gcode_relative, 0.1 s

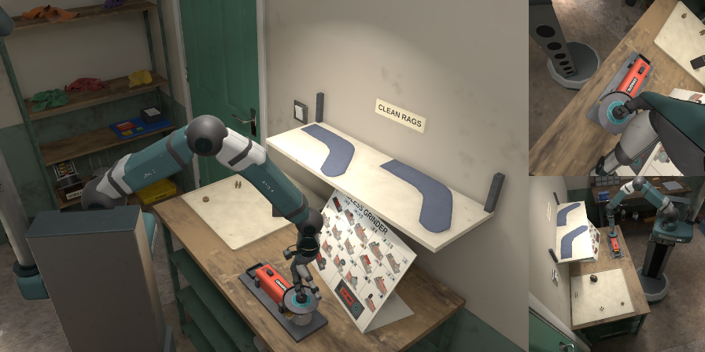R -45 -532 164, -56 -23 -80, 74 31 -60, 96, tips 15 -13 123, 21 104 125, 4 107 125. Base. Camera -935 -356 1139, 84 -6 -54, -8 -100 -2

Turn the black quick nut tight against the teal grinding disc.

G91 G1 X5.9 Y-6.6 Z-0.1 A0.0 B0.0 C12.2 S96.0
